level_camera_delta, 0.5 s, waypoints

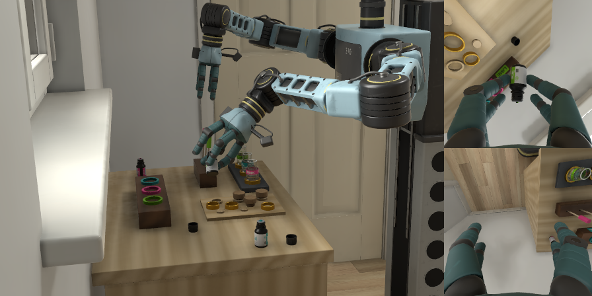R -59 320 1817, -17 99 -1, 7 0 -100, 112, tips 19 -66 131, 19 66 131, -19 66 131, -19 -66 131. L -43 386 1323, -68 66 -32, -23 -61 -76, 21, tips 19 19 130, 19 -19 131, -19 -29 131, -19 29 131. Base. Camera 522, -1 26 96, 100 3 0

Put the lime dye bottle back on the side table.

R500500501500500500500 L480540410548435526485t500494498i500510496m500500500r500500500 B501501500
